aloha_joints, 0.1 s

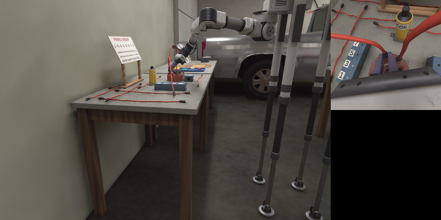R joints -36 103 110 112 -52 -80 -114, 815 -60 919, 62 31 -72, 47 -88 1, 14. Torso joints 663. Base. Camera 450 1411 1102, 26 -92 -31, -96 -26 -3
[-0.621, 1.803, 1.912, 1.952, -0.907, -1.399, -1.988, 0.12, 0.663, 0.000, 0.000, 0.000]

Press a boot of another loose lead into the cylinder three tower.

[-0.610, 1.789, 1.940, 1.924, -0.915, -1.367, -1.982, 0.00, 0.662, 0.000, 0.000, 0.000]
